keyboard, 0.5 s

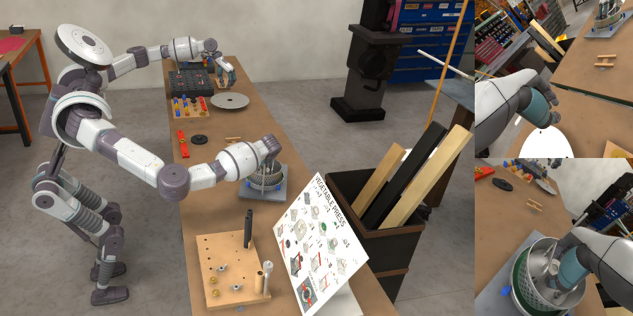R 159 1052 1535, 2 100 7, 13 -7 99, 39, tips 21 27 153, 30 86 154, 6 85 154. L -48 914 2261, 0 100 1, -89 0 45, 16, tips 21 -40 153, 30 -76 155, 6 -76 155. Base. Camera 1107, 1 54 84, 100 -3 0

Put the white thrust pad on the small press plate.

R> r4 z8 thumb -1 -17 2 index 0 11 1 middle 0 9 1
